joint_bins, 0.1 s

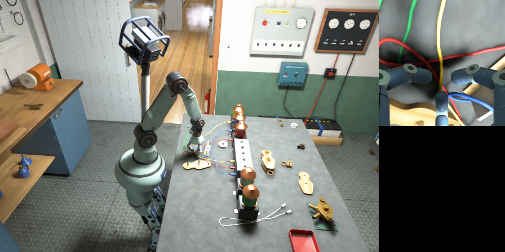R joints -30 23 134 -8 19 36, 291 178 26, 0 0 -100, 100 4 0, 30, tips 0 -23 132, 20 11 132, -20 11 132. Torso joints 309. Base. Camera 352 -1206 1196, -7 82 -57, 100 9 1

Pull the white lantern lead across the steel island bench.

128 127 128 128 129 128 53 128 128 128 128 128 128 129 128 128 128 128 128 128
